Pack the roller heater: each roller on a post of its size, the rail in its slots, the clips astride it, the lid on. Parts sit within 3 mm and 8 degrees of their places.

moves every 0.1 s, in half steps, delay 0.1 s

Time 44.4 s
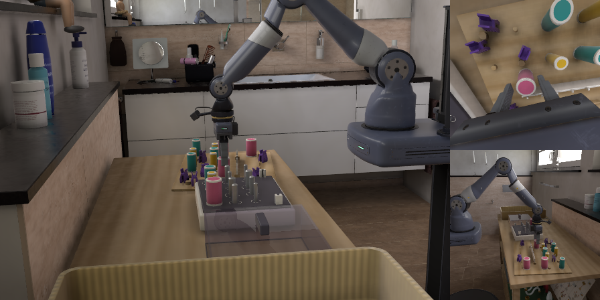C514 R496606653500600500491500600054e549481650

hold
hold
hold
hold
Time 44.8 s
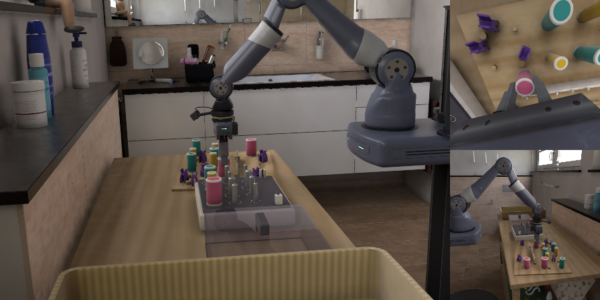C514 R496606653500600500491500600037e549481650

hold
R502500501500500500494
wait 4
R502480501
R501458498
R500430493
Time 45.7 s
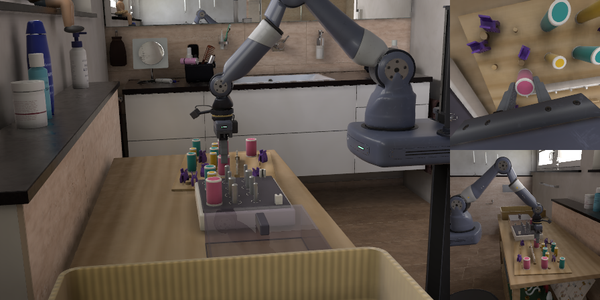C514 R496603653500600500491500600037e550480650

R498412485
R495406469
R492412451
R490432428
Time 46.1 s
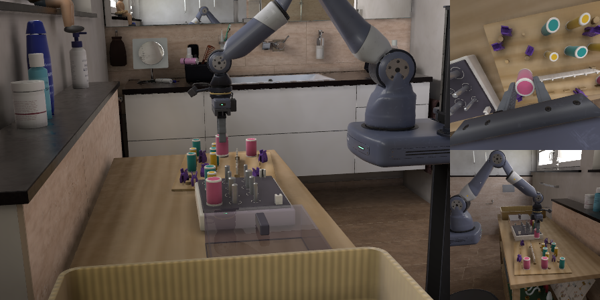C514 R495585647500600500491500600037e558471648

R488450413
R486472405
R483488398
R484498396
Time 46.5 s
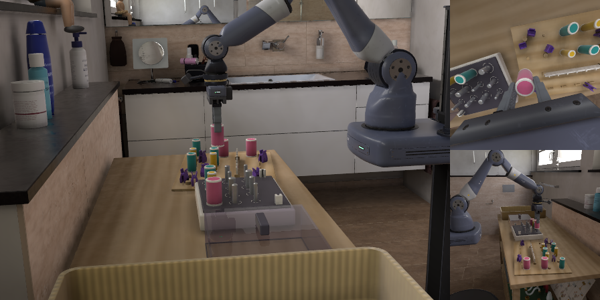C514 R492576628500600500491500600037e561468639

R484500396
R486504405
R487506417
R491506438
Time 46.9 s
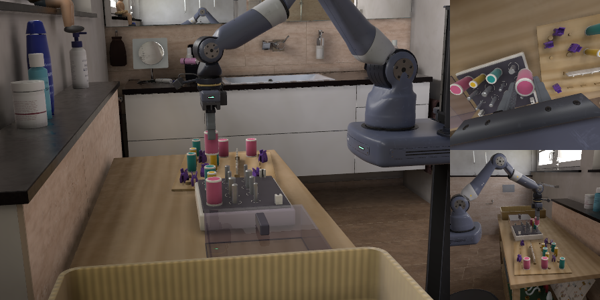C514 R489577606500600501491500600037e558473629

R496506465
R499508483
R500512496
R501512503
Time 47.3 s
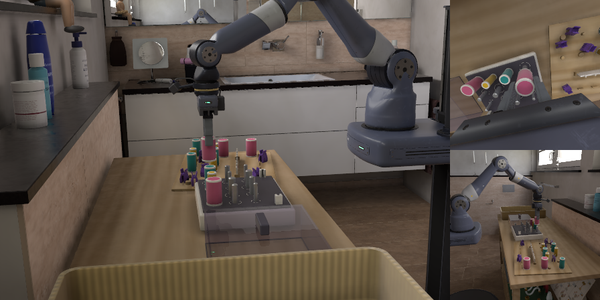C514 R487579599500600500491500600037e556477624

R502510504
R502506504
hold
hold
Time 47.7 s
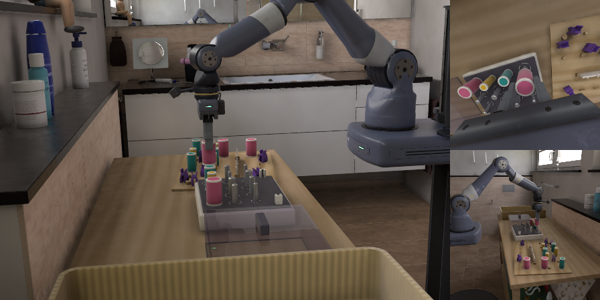C514 R487581599500600500491500600037e556478623

R502498501
R502500501
R502510501
R502524501
R502542501
R502554501
